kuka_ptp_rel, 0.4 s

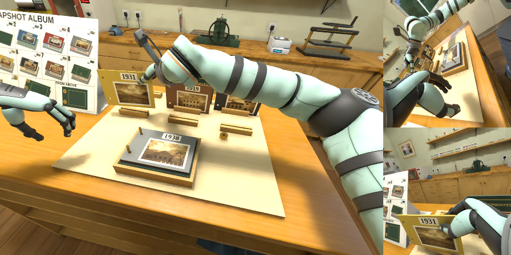R joints 111 46 -67 92 -147 68 -73, 681 47 147, 29 77 -57, 92 -39 -5, 0, tips 12 33 104, 19 43 106, 4 43 104. L joints 85 81 -38 102 147 -95 -1, 527 224 101, 0 0 -100, -25 97 0, 36, tips 13 -15 104, 20 -63 105, 6 -64 105. Torso joints 111. Base. Head -10 23. Camera 255 -15 335, 73 -16 -66, -17 -98 6

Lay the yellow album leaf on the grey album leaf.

R: PTP_REL {A1 2.70, A2 0.26, A3 3.66, A4 -2.88, A5 14.58, A6 7.17, A7 -2.73}
L: PTP_REL {A1 0.02, A2 -0.06, A3 -0.03, A4 -0.07, A5 -0.02, A6 -0.03, A7 0.00}
L: GRIP(35.5)
